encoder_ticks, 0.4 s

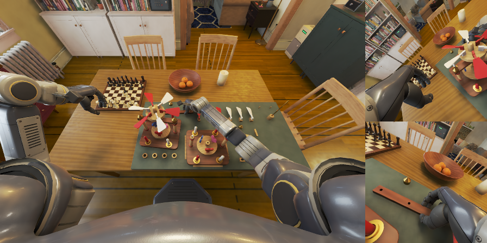R joints 13 40 -59 58 23 -45 41, 610 -18 32, -2 26 -96, 100 5 0, 19, tips 15 31 124, 24 64 126, 6 65 125, -10 40 64, -21 39 57. L joints 76 53 -48 117 61 -102 3, 412 341 317, 0 0 -100, -99 17 0, 23, tips 15 -27 125, 24 -66 125, 6 -66 125, -10 -40 66, -21 -39 59. Torso joints 615. Base. Head 0 58. Camera 102 1 712, 53 0 -85, 0 -100 0
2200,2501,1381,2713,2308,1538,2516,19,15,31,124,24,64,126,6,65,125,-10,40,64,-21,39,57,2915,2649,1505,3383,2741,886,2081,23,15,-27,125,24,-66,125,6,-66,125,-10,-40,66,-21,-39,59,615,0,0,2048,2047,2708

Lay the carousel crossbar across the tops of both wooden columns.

2199,2502,1382,2717,2307,1532,2517,4,17,50,117,22,53,123,6,55,121,-10,40,59,-21,40,54,2915,2649,1505,3383,2741,886,2081,24,15,-27,124,24,-66,125,6,-65,125,-10,-40,66,-21,-39,60,615,0,0,2048,2048,2707
